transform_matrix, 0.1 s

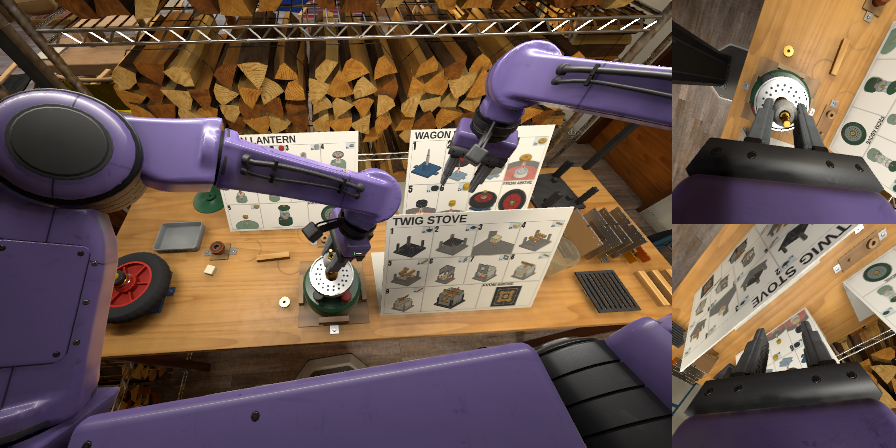R 445 -320 322, 0 0 -100, 53 85 0, 47. L 356 -35 210, -5 35 -94, 99 12 -1, 30. Base. Camera 120 -10 714, 54 -8 -84, -15 -99 0
right matrix: -0.850 0.527 0.002 0.445 0.527 0.850 -0.001 -0.320 -0.002 0.000 -1.000 0.322; gripper: 0.047
left matrix: -0.113 0.992 -0.051 0.356 0.930 0.124 0.345 -0.035 0.349 -0.008 -0.937 0.210; gripper: 0.030
base: 0.000 0.000 0.000

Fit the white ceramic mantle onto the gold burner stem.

right matrix: -0.850 0.527 0.002 0.445 0.527 0.850 -0.001 -0.320 -0.002 0.001 -1.000 0.322
left matrix: -0.116 0.992 -0.043 0.356 0.931 0.124 0.344 -0.035 0.347 0.000 -0.938 0.191; gripper: 0.028
